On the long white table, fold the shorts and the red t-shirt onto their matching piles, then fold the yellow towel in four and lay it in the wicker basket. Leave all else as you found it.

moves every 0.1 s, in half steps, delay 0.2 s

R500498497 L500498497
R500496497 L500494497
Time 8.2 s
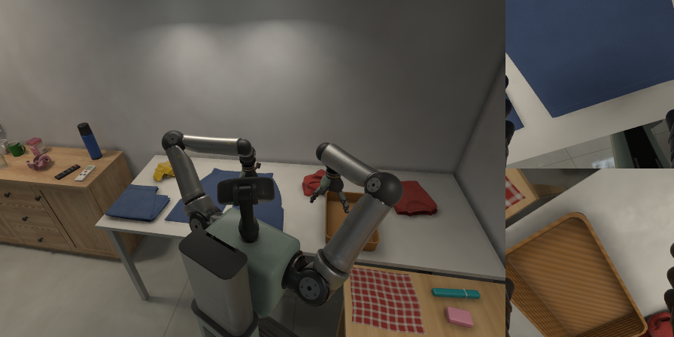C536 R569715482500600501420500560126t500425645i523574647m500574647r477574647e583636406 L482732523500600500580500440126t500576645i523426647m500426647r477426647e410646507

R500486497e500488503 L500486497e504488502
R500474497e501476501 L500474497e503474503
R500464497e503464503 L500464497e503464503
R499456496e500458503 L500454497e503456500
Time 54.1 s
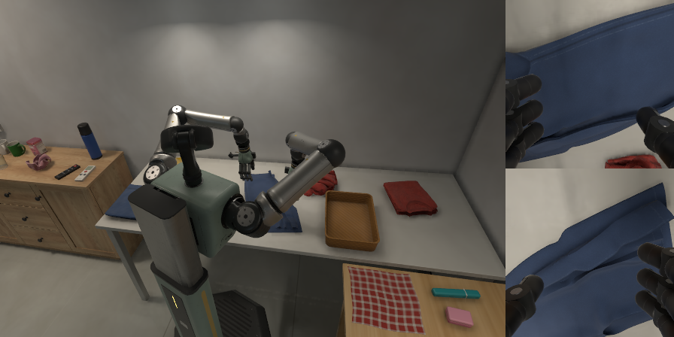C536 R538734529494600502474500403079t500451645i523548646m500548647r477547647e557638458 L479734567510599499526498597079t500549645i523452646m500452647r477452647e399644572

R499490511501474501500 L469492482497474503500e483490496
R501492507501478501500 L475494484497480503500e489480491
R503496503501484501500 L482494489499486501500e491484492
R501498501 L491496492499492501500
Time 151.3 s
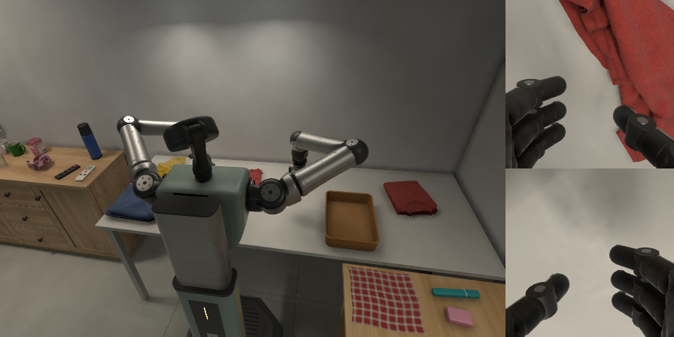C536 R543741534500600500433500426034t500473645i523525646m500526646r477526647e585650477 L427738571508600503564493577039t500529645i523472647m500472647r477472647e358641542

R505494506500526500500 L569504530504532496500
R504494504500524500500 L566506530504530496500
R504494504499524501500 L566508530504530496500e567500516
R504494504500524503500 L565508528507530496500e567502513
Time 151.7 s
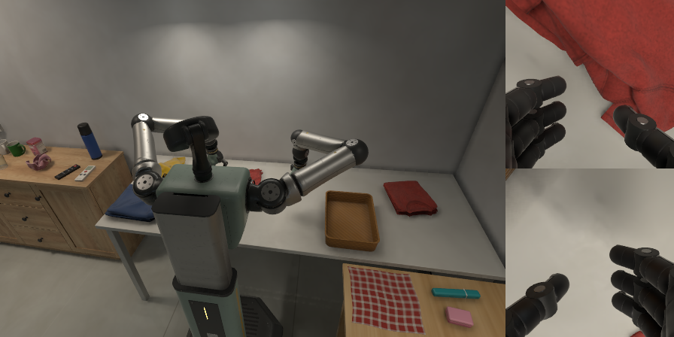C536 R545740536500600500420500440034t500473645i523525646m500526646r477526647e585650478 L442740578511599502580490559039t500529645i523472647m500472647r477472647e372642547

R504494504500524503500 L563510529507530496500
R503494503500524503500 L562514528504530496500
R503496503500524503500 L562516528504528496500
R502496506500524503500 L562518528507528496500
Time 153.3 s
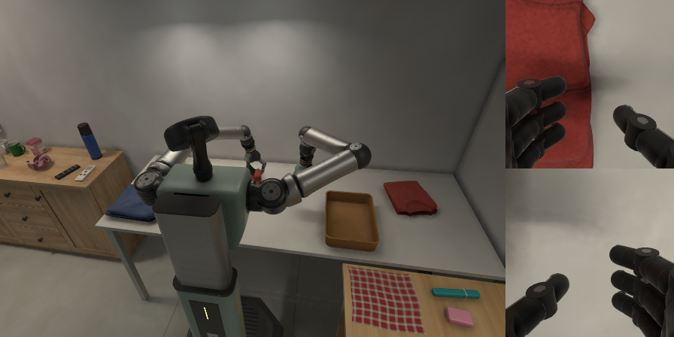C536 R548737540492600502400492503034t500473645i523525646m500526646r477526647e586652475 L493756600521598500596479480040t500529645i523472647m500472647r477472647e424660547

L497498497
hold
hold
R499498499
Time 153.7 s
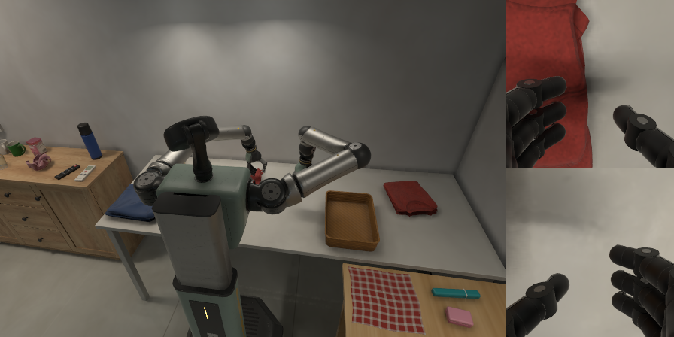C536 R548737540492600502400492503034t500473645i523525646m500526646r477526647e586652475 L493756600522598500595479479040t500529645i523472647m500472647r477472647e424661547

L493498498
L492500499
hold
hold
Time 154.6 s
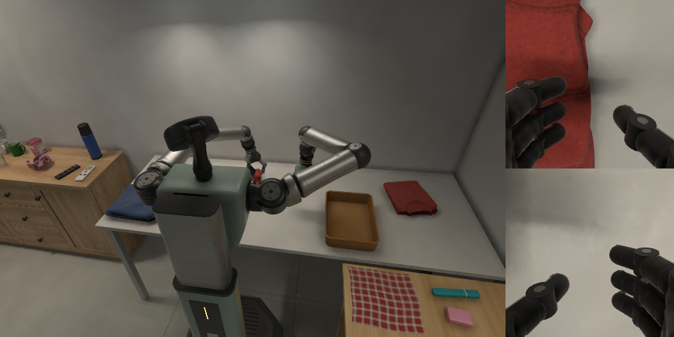C536 R548737540492600502400492503034t500473645i523525646m500526646r477526647e586652475 L492758600522598500596479479040t500529645i523472647m500472647r477472647e423662548

L496534496
L496532496
L496524496e507532499
L496518496
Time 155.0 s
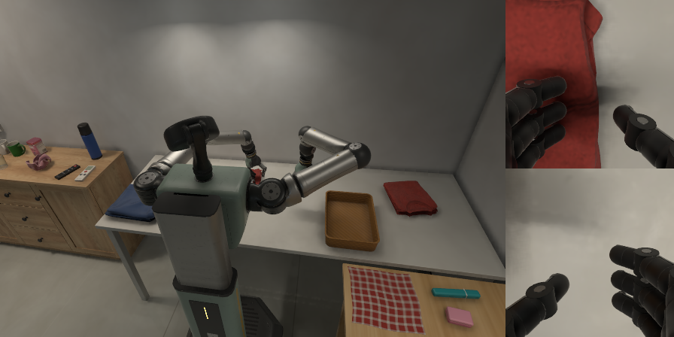C536 R548737540492600501400492503034t500473645i523525646m500526646r477526647e586652475 L491766600521598501596480479040t500529645i523472647m500472647r477472647e424667548

hold
hold
hold
hold
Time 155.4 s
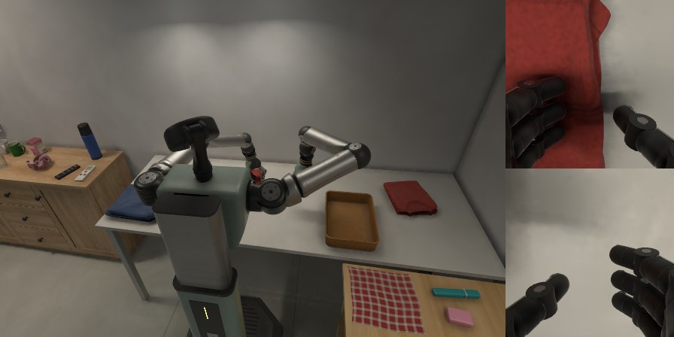C536 R548737540492600502400492503034t500473645i523525646m500526646r477526647e586652475 L491768600521598501596480479039t500529645i523472647m500472647r477472647e424669548

hold
Li500501500m500501500r500501500
L494500500t500496500i500504500m500504500r500504500
L492500499t500495500i500505500m500505500r500505500
L490500498t500495500i500505500m500505500r500505500
L490498498t500495500i500505500m500505500r500505500
L492498499t500495500i500505500m500505500r500505500
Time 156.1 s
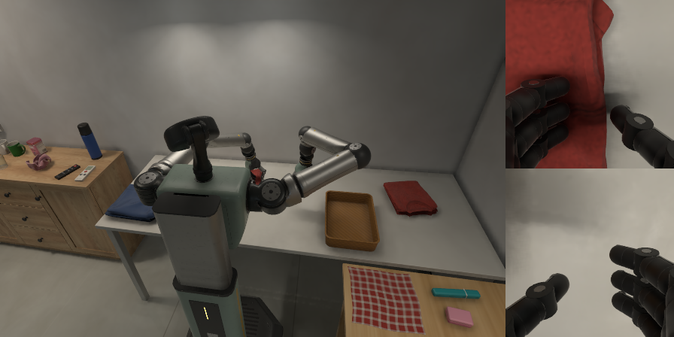C536 R548737540492600501400492503034t500473645i523525646m500526646r477526647e586652475 L490769600521598501596480479031t500525645i523476647m500477647r477476647e423669548

L492498499t500495500i500505500m500505500r500505500
L490500498t500495500i500505500m500505500r500505500
L492500499t500495500i500505500m500505500r500505500
L492500499t500495500i500505500m500505500r500505500
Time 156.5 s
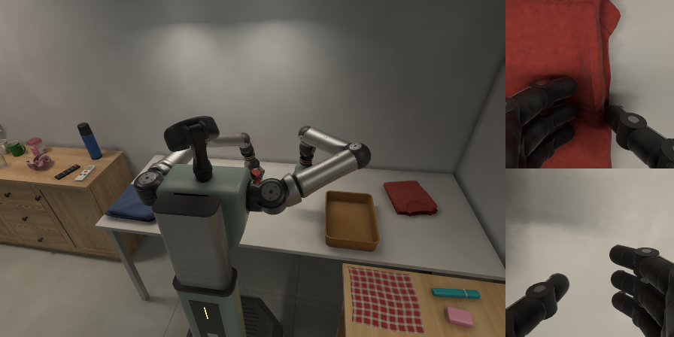C536 R548737540492600501400492503034t500473645i523525646m500526646r477526647e586652475 L489769601521598501596480479020t500520645i523482647m500482647r477482647e422669549

L490500498t500495500i500505500m500505500r500505500
L492500497t500495500i500505500m500505500r500505500
L492498499t500495500i500505500m500505500r500505500
L492498499t500495500i500505500m500505500r500506500
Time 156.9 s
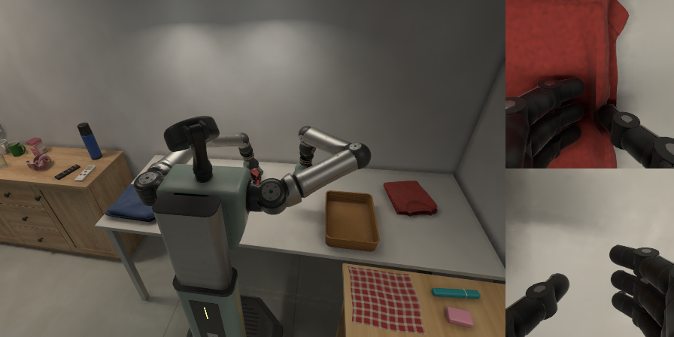C536 R548737540492600501400492503034t500473645i523525646m500526646r477526647e586652475 L488769601521598501596480479009t500514645i523488647m500488647r477488647e421669549

L492500499t500495500i500506500m500506500r500506500
L493500498t500495500i500506500m500506500r500506500
Lt500495500i500506500m500506500r500506500
Lt500494500i500506500m500507499r500506500
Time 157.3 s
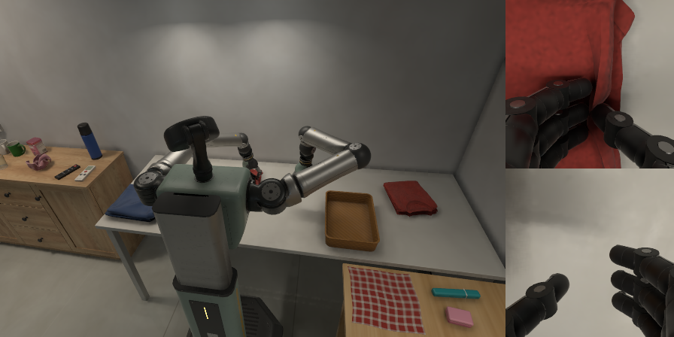C536 R548737540492600501400492503034t500473645i523525646m500526646r477526647e586652475 L486769601521598501596480479000t500511645i523494647m500493648r477494647e420669550

Lt500494498i500503499m500506498r500503499
Lt500484493i500507497m500512495r500507497
Lt500476486i500511494m500517492r500511494
Lt500474485i500511494m500519491r500511494
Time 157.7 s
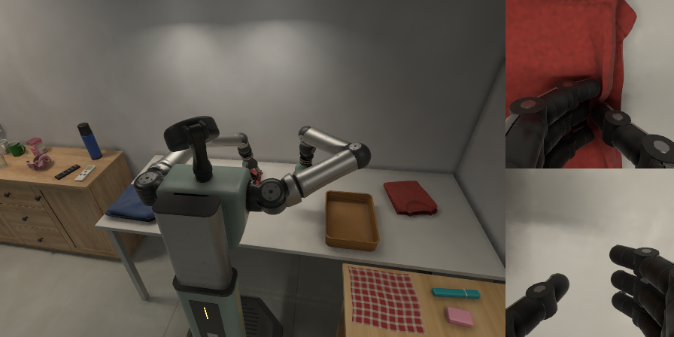C536 R548737540492600501400492503034t500473645i523525646m500526646r477526647e586652475 L486769601521598501596480479000t500509646i523500646m500493649r477500646e420669550

hold
Li500503499
Lr500501500
hold
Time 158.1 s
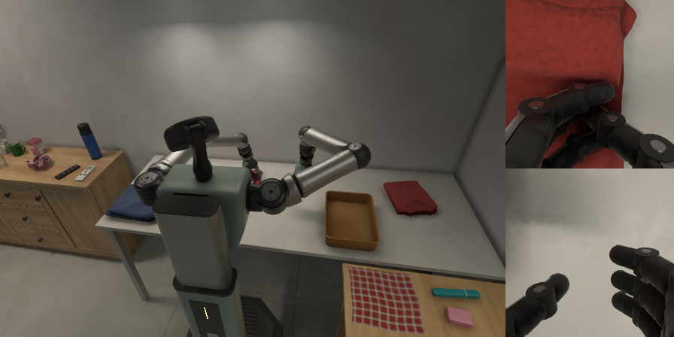C536 R548737540492600501400492503034t500473645i523525646m500526646r477526647e586652475 L486769601521598501596480479000t500504644i523510641m500490649r477510641e420669550

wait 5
L497492497
L497484497t500486491i500495501m500517492r500495501
L499478499t500504498i500485503m500501496r500485503
L497474497t500520501i500473505m500485498r500473505
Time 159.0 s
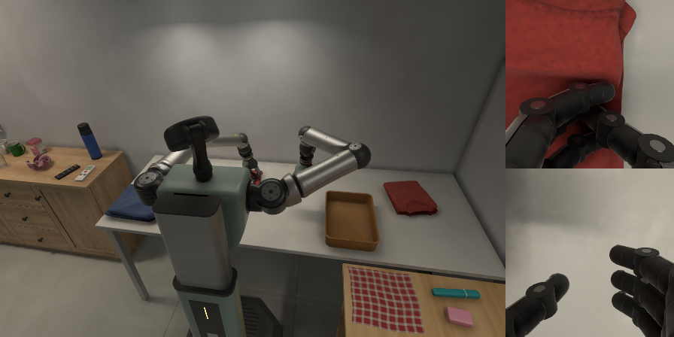C536 R548737540492600501400492503034t500473645i523525646m500526646r477526647e586652475 L486768601521598501596480479000t500504644i523510642m500489650r477510641e419668550

L497476497500500506500t500525502i500470504m500485498r500470504
L497482500499500511500t500523501m500484499
L503488500498500515500t500513500i500486500m500492499r500485500
L503490503497500521500t500506500i500493500r500492500
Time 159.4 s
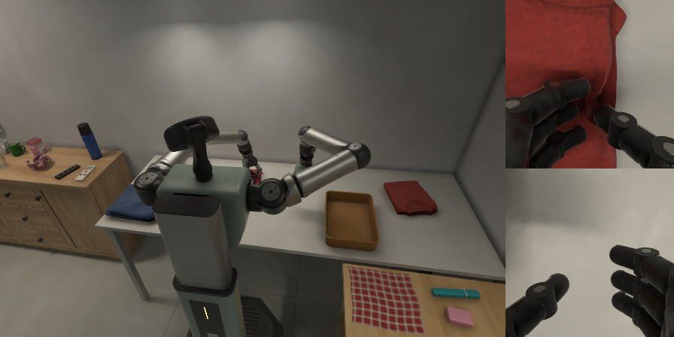C536 R548737540492600501400492503034t500473645i523525646m500526646r477526647e586652475 L486764601518598501596482479026t500521645i523482646m500477647r477482646e423665548

L501492501499500520500m500499500
L503492500501500513500
L499492499501500507500
hold
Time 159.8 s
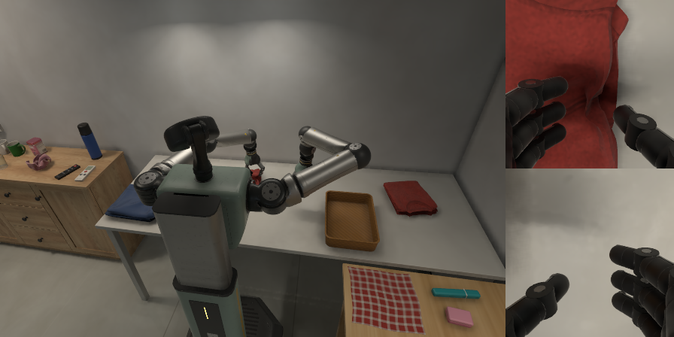C536 R548737540492600501400492503034t500473645i523525646m500526646r477526647e586652475 L487762602505600499598495480040t500530645i523473646m500472646r477472646e438670541

hold
L496500496
hold
hold
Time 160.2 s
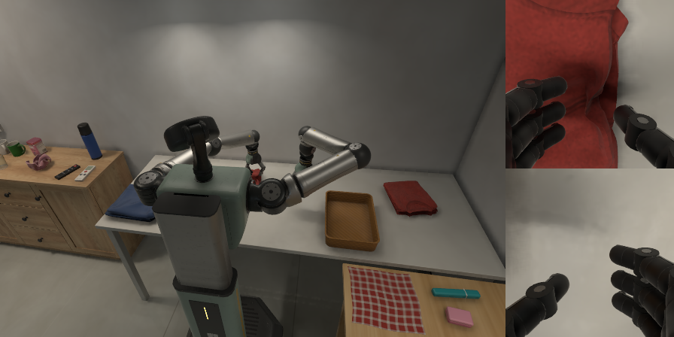C536 R548737540492600501400492503034t500473645i523525646m500526646r477526647e586652475 L487762602503600500598497479040t500530645i523472646m500472646r477472646e440671540

hold
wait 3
L495498494
hold
hold
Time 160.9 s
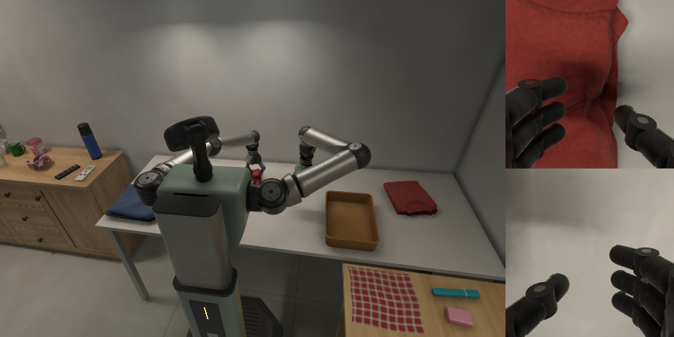C536 R548737540492600501400492503034t500473645i523525646m500526646r477526647e586652475 L488762602503600500598497479040t500530645i523472646m500472646r477472646e439671540

hold
L495502497
L493510495
L492518494
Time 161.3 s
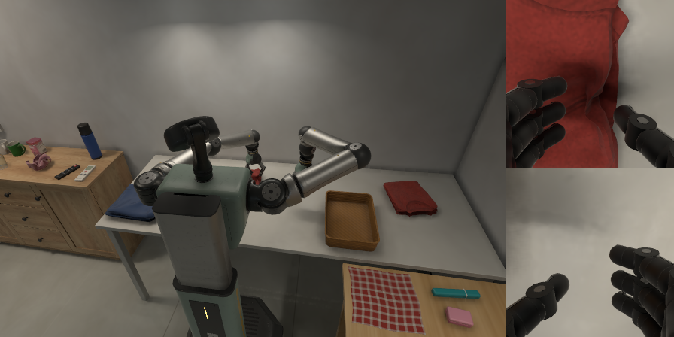C536 R548737540492600501400492503034t500473645i523525646m500526646r477526647e586652475 L487762602503600500598497479040t500530645i523472646m500472646r477472646e439671540

L490522495
L490522495499500499500
L492520497
L492516497
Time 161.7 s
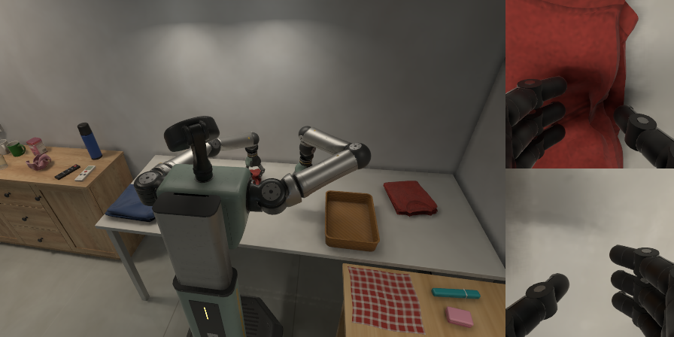C536 R548737540492600501400492503034t500473645i523525646m500526646r477526647e586652475 L486767602503600499598497479040t500530645i523472646m500472646r477472646e438674540

L493512495
hold
hold
hold
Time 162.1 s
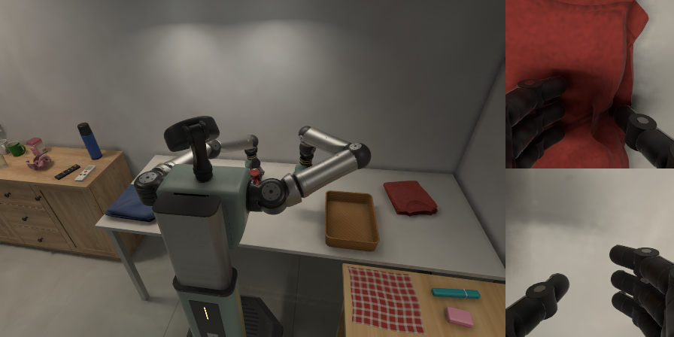C536 R548737540492600501400492503034t500473645i523525646m500526646r477526647e586652475 L486770602503600499598497479040t500530645i523473646m500472646r477472646e438675540

hold
Lt500497500i500503500m500503500r500503500
Lt500495500i500505500m500505500r500504500
Lr500504500
Lt500495500i500505500m500505500r500504500
Lt500495500i500505500m500505500r500504500
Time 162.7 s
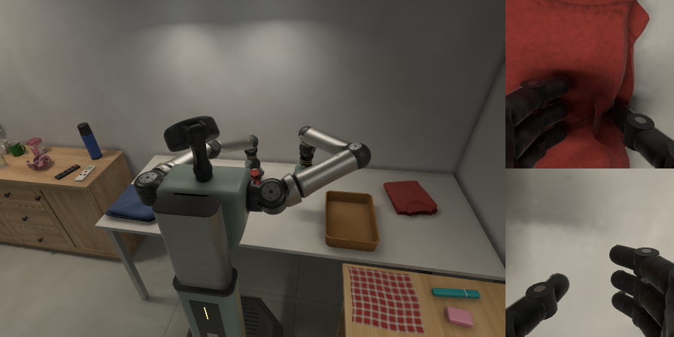C536 R548737540492600501400492503034t500473645i523525646m500526646r477526647e586652475 L486770602503600499598497479033t500526645i523476646m500475646r477475646e438675540

Lt500495500i500505500m500505500r500504500
Lt500495500i500505500m500505500r500504500
Lt500495500i500505500m500505500r500504500
Lt500495500i500505500m500505500r500504500
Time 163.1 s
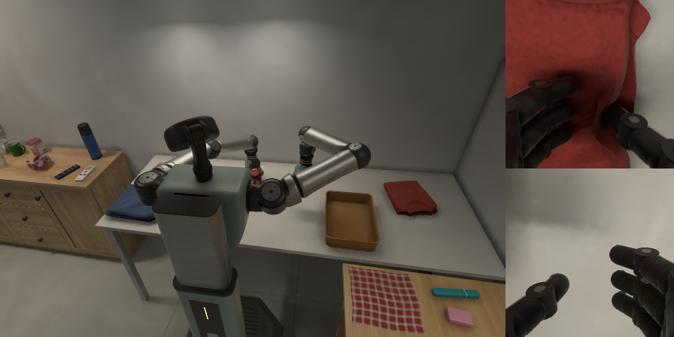C536 R548737540492600501400492503034t500473645i523525646m500526646r477526647e586652475 L486770602503600499598497479023t500521645i523481647m500481646r477479646e438675540

Lt500495500i500505500m500505500r500504500
Lt500495500i500505500m500505500r500504500
Lt500495500i500505500m500505500r500504500
Lt500495500i500505500m500505500r500504500
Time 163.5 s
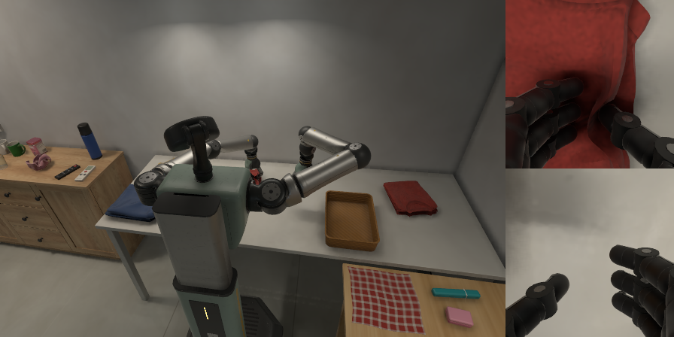C536 R548737540492600501400492503034t500473645i523525646m500526646r477526647e586652475 L486770602503600499598497479012t500515645i523487647m500486647r477484646e438675540

Lt500495500i500505500m500505500r500504500
Lt500495500i500505500m500505500r500504500
Lt500495500i500505500m500505500r500504500
Lt500495500i500506500m500506500r500504500
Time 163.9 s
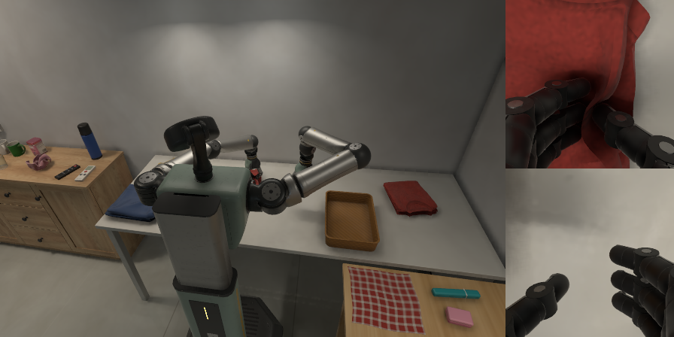C536 R548737540492600501400492503034t500473645i523525646m500526646r477526647e586652475 L486770602503600499598497479001t500510645i523493647m500491647r477488646e438675540

Lt500494499i500506499m500507499r500504500
Lt500498499m500503499r500505500
Lr500505500
Li500501500r500505500
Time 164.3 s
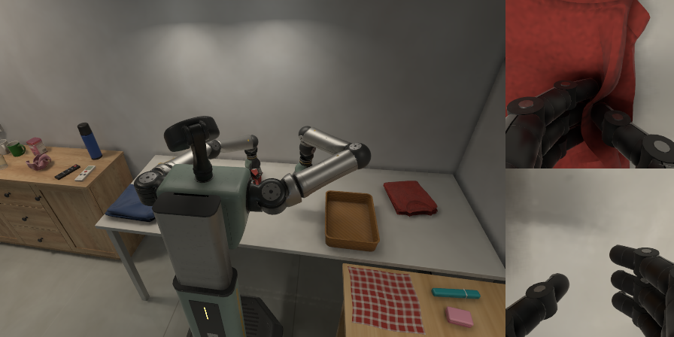C536 R548737540492600501400492503034t500473645i523525646m500526646r477526647e586652475 L486770602503600499598497479000t500510646i523499646m500492648r477493647e438675540

Lr500505500
Lt500493497i500501500m500506498r500501499
Lt500484493i500506497m500510496r500505497
Lt500477487i500510495m500515493r500508495
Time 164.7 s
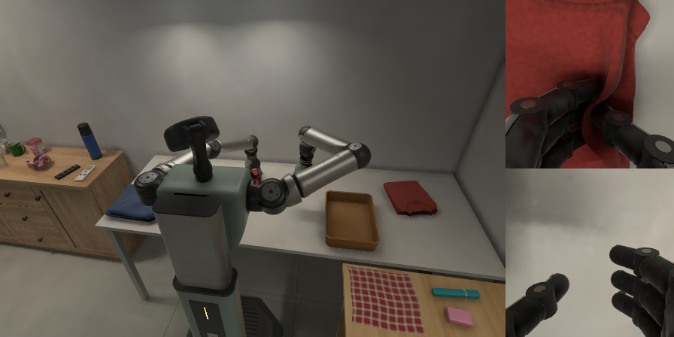C536 R548737540492600501400492503034t500473645i523525646m500526646r477526647e586652475 L486770602503600499598497479000t500510646i523500646m500492648r477498646e438675540

Lt500475486i500510495m500517493r500509496
Lr500506497
Lm500519492
Lm500521491
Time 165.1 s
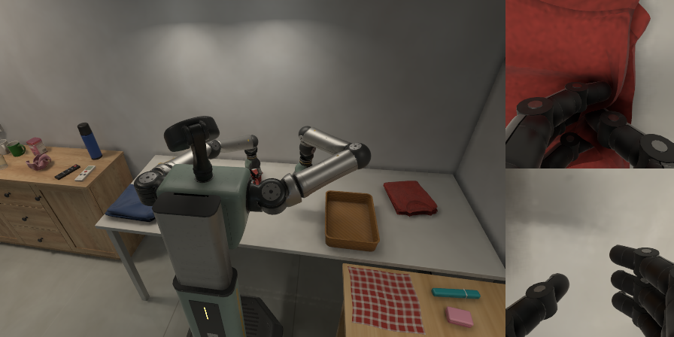C536 R548737540492600502400492503034t500473645i523525646m500526646r477526647e586652475 L486770602503600499598496479000t500504644i523509642m500488649r477506642e438675540

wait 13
L495488497
L493476495
L490464498501502499500
L486456499501504499500
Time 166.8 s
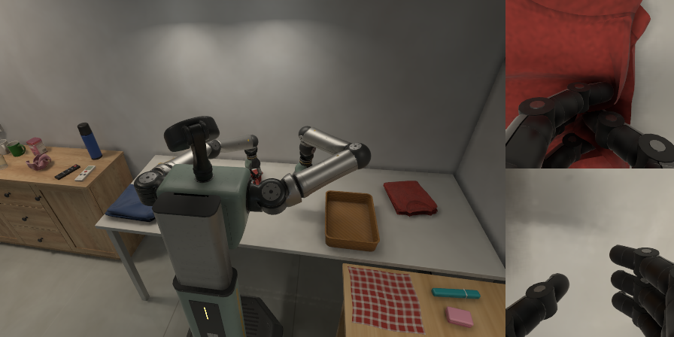C536 R548737540492600501400492503034t500473645i523525646m500526646r477526647e586652475 L486769602503600499598497479000t500503643i523509642m500488649r477506642e437673541

L477456501503512497500
L472462501503520497500e465468518
L464464505503522495500e455476518
L460466506503524495500
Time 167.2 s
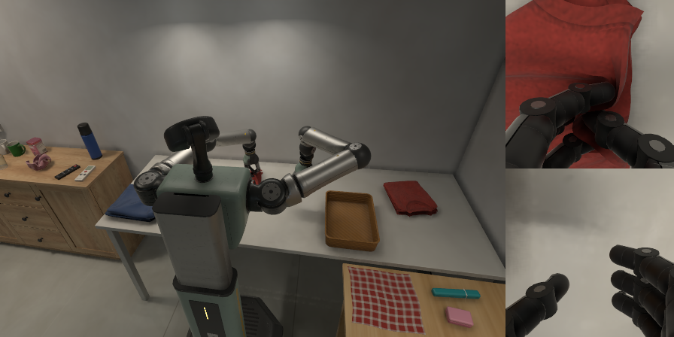C536 R548737540492600501400492503034t500473645i523525646m500526646r477526647e586652475 L482760603504600500596496473000t500503643i523510641m500488649r477507641e430664545

L456466507504524496500
L454470506504524496500
L457474506504524496500
L457478506504526496500
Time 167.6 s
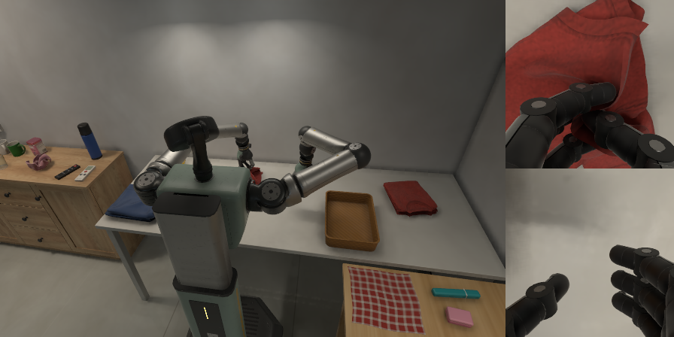C536 R548737540492600501400492503034t500473645i523525646m500526646r477526647e586652475 L474753605508600502589494456000t500502643i523510641m500487649r477507641e416655549

L457480506504528496500
L459482505504528496500
L459482505504528496500
L459484505504528496500
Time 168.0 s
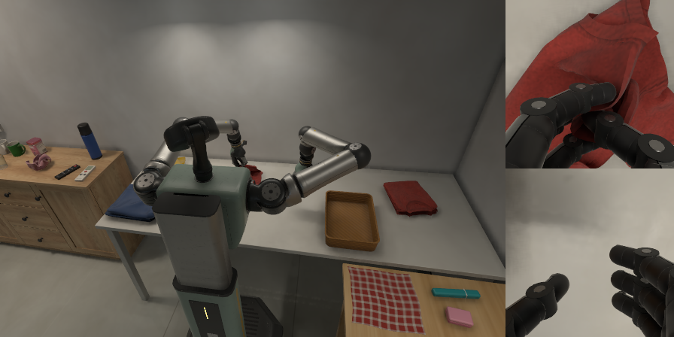C536 R548737540492600501400492503034t500473645i523525646m500526646r477526647e586652475 L465749606511599504579493438000t500502643i523510641m500487649r477507641e406649550

L459484505506530495500
L459486502506530495500
L460488503504528496500
L463492501503524497500
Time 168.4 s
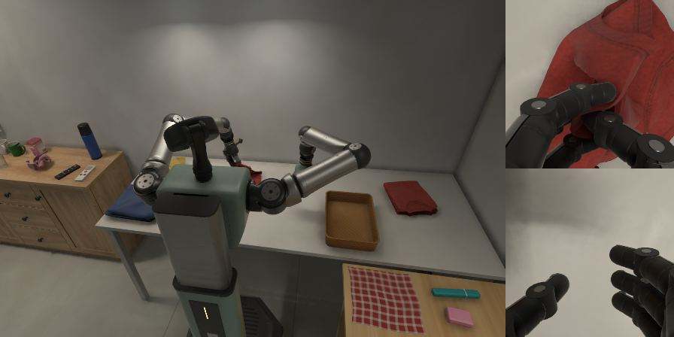C536 R548737540492600501400492503034t500473645i523525646m500526646r477526647e586652475 L457746608516599505563494422000t500502643i523511641m500487650r477507641e396644550

L470494500503520497500
L479496500503514497500
L486498499
hold
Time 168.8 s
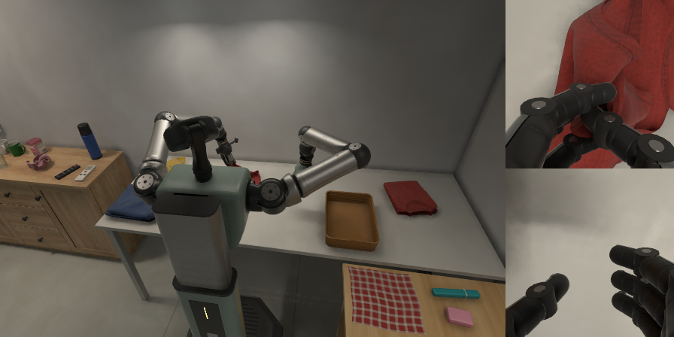C536 R548737540492600501400492503034t500473645i523525646m500526646r477526647e586652475 L450744608519598504548495413000t500501643i523511641m500487650r477507641e390642549

hold
hold
hold
L499498499
L500498500500502500500
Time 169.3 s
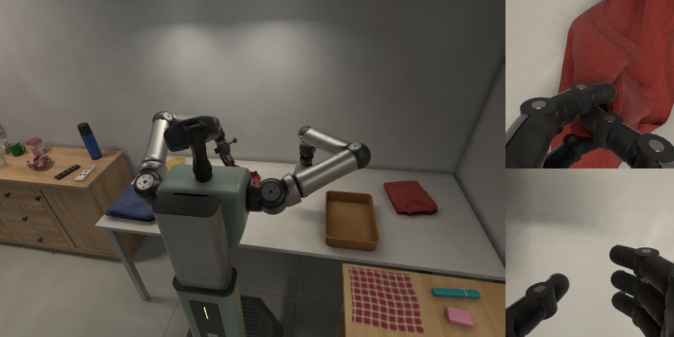C536 R548737540492600501400492503034t500473645i523525646m500526646r477526647e586652475 L449744608519598504547495412000t500501643i523511641m500487650r477507641e389642549

hold
hold
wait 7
R485500508500502500500
R471504518500504500500
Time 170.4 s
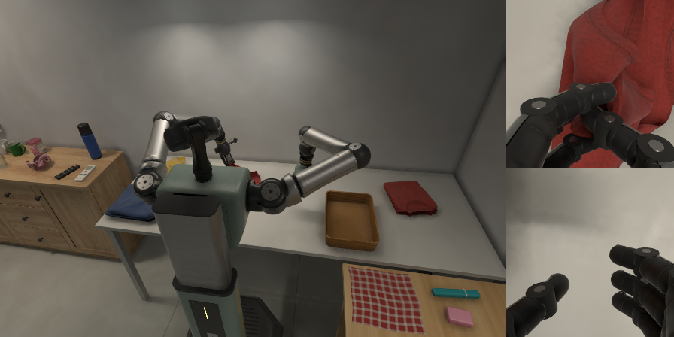C536 R548737540492600501400492503034t500473645i523525646m500526646r477526647e586652475 L450744609519598504546495412000t500501643i523511641m500487650r477507641e390642549

R457508530500504500500e474488552
R448510538500504497500e468484560
R442514540500506497500e463490567
R441514542500506500500e460496567
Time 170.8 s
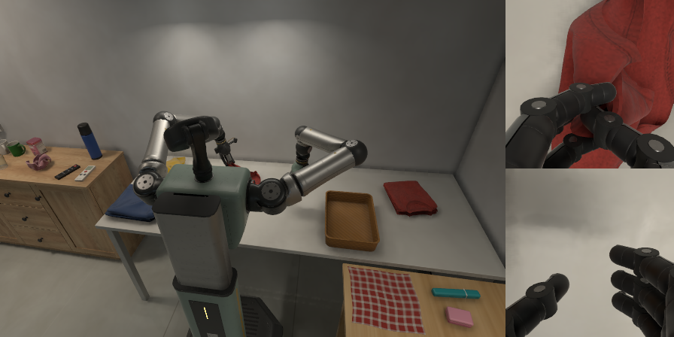C536 R541739545492600501400492506034t500473645i523525646m500526646r477526647e582650484 L450744609519598504546495412000t500501643i523511641m500487650r477507641e390642549

R442514543500506500500 L499498499
R445516543501506499500
R445516543501506499500
R445516541500506500500
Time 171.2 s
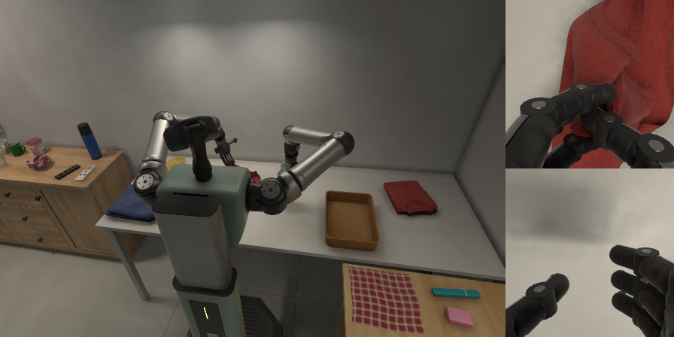C536 R529743555493600501401493510034t500473645i523525646m500526646r477526647e573650498 L450744609519598504546495412000t500501643i523511641m500487650r477507641e390642549

R446516542500506500500
R446518542500506497500
R446518542500506497500e443508553
R446518545501504499500e440508550
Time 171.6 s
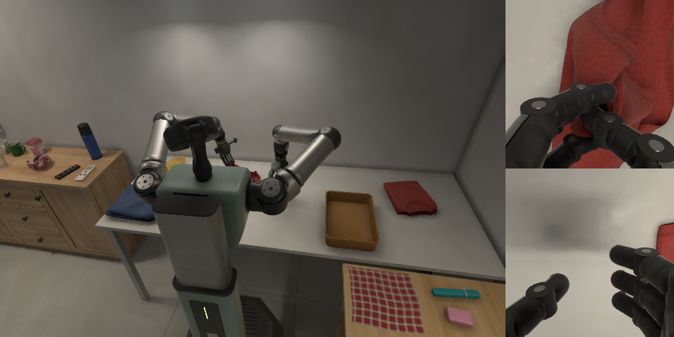C536 R517747565494600501401494515034t500473645i523525646m500526646r477526647e563652510 L450744609519598504546495412000t500501643i523511641m500487650r477507641e390642549

R445518549
R440518553501502499500
R437520558
R437520558501502499500
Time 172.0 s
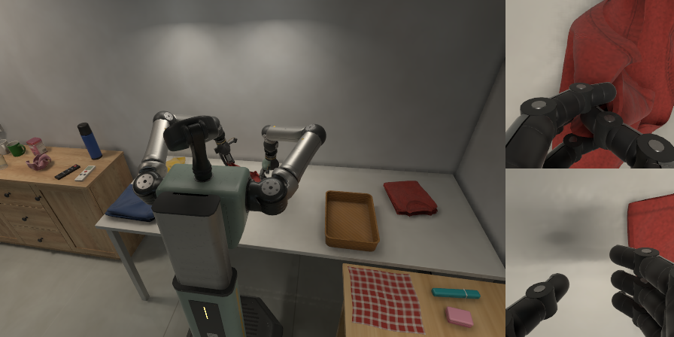C536 R505751576495600501402495518034t500473645i523525646m500526646r477526647e549654521 L449744609519598504546495412000t500501643i523511641m500487650r477507641e390642549

R441522554501502499500
R449524548501502499500
R460528536
R472532525501502499500
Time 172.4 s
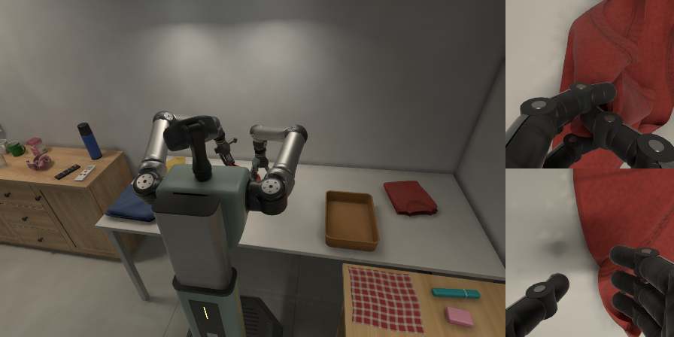C536 R492756589496600501402496519034t500473645i523525646m500526646r477526647e531660530 L449744609519598504546495412000t500501643i523511641m500487650r477507641e390642549

R485538513
R496544501
R502544496
R501534499
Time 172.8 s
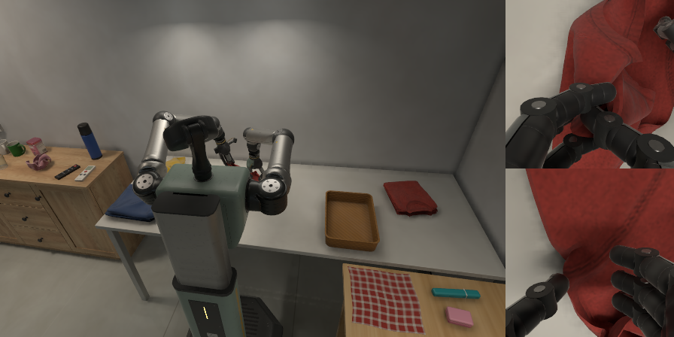C536 R487764594497600501402497520034t500473645i523525646m500526646r477526647e523666532 L449744609519598504546495412000t500501643i523511641m500487650r477507641e390642549

R500520497e489512502
hold
hold
Ri500501501r500500501
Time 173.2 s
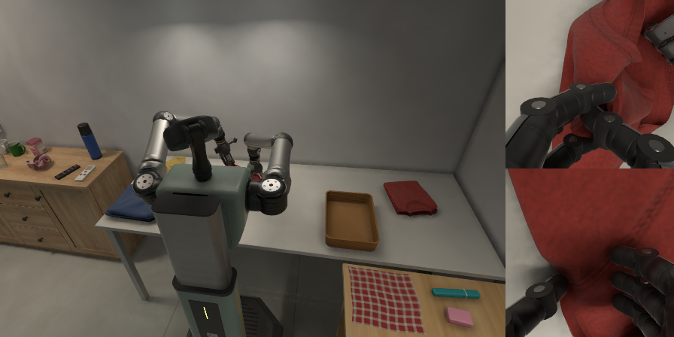C536 R487770594497600501402497520034t500473644i523525646m500525646r477526646e522668532 L449744609519598504546495412000t500501643i523511641m500487650r477507641e390642549

Rt500501501i500499501m500499501r500499501
Rt500504500i500496500m500496500r500495500
Ri500495500m500496500r500495500
Rt500505500i500495500m500495500r500494500
Rt500505500i500495500m500495500r500495500
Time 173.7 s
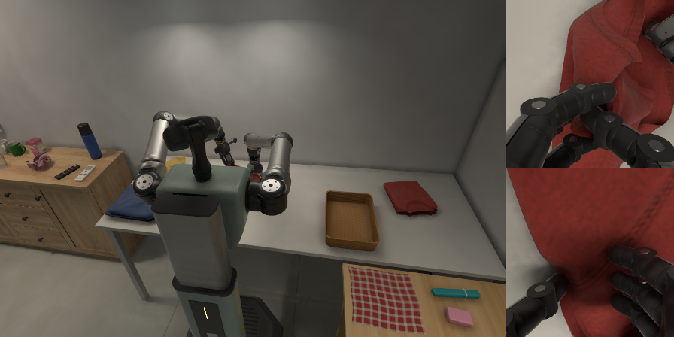C536 R487770594497600501402496520030t500475645i523522646m500523646r477523647e522668532 L449744609519598504546495412000t500501643i523511641m500487650r477507641e390642549

Ri500495500r500495500
Rt500505500i500495500m500495500r500495500
Rt500505500i500496500r500495500
Ri500496500m500496500r500495500
